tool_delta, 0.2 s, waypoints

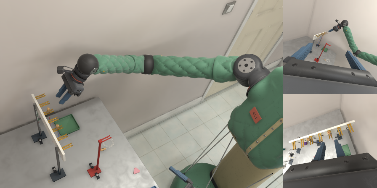R -184 1047 775, -52 80 -31, -48 3 87, 30. L 235 970 392, -74 11 66, 63 -23 74, 110. Camera 1419, 13 77 62, 99 -16 0

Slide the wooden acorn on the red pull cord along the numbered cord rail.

R513499515496496501500 L500500499500500500500
